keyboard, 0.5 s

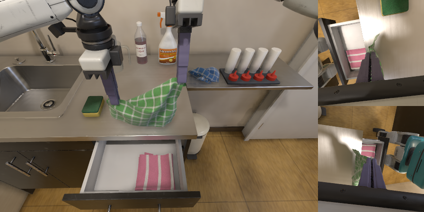R 60 228 328, 1 94 -35, 0 -35 -94, 3. L -133 304 323, 0 100 0, 0 0 100, 3. Base. Head 0 46. Camera 1371, 0 72 70, 100 0 0

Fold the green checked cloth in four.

R> f5 s26 i6 L> a1 f9 s25
